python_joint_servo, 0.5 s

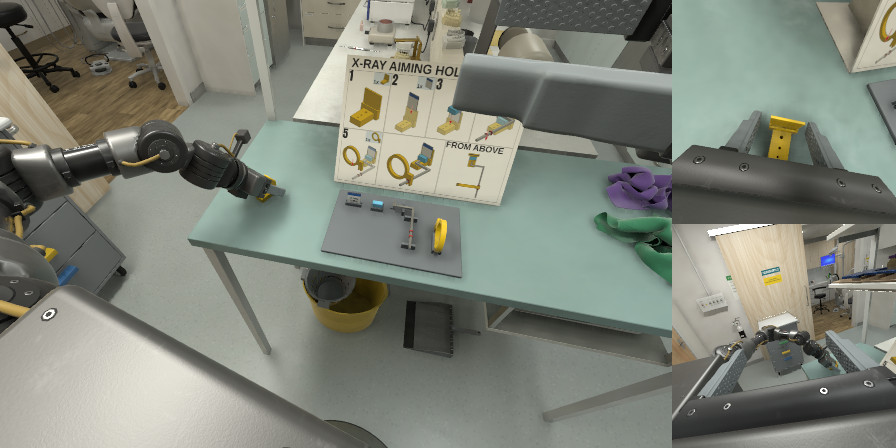R joints 98 33 -46 141 -41 -6 -49, 319 24 491, 5 100 -7, 100 -5 0, 110. L joints 52 71 -63 109 -41 -25 -83, 571 424 21, 65 -15 -75, -22 -97 0, 62. Torso joints 758. Camera 120 32 549, 59 27 -76, 42 -91 0
right.servo_j([1.702, 0.584, -0.800, 2.459, -0.709, -0.107, -0.852])
right.gripper.move(0.110)
left.servo_j([0.899, 1.236, -1.101, 1.907, -0.722, -0.440, -1.454])
left.gripper.move(0.062)
torso.move(0.758)

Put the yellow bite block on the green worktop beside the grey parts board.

left.servo_j([0.893, 1.239, -1.102, 1.913, -0.709, -0.447, -1.460])
left.gripper.move(0.015)
